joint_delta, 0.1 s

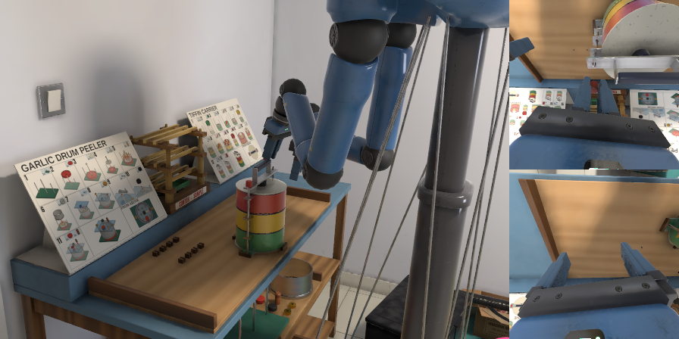R joints 30 -3 113 7 -102 -39, 405 -369 934, 18 4 -98, -20 98 0, 94. L joints -52 18 109 -13 -110 33, 415 -136 1058, 34 -8 -94, 23 97 0, 17. Torso joints 774. Base. Camera -168 1253 1480, 40 -87 -30, -91 -42 3

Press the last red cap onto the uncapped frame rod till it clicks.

R500500499500500500500 L484480518501498505483 B500500500
